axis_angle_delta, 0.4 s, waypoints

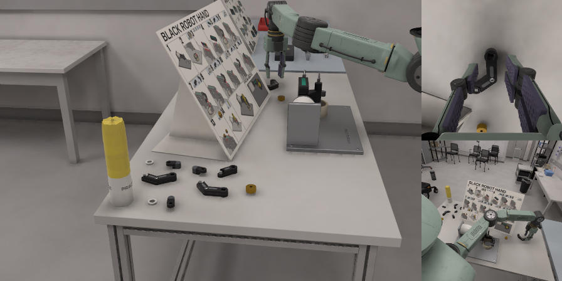R 812 -289 51, 0 0 -100, -77 -64 0, 40. Base. Camera 102 1392 609, 47 -77 -43, -86 -51 -2

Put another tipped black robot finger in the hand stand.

position: 0.1 0.0 -2.9; rotation: 0.02 -0.04 -1.00 0.7
base: 0.0 0.0 0.0
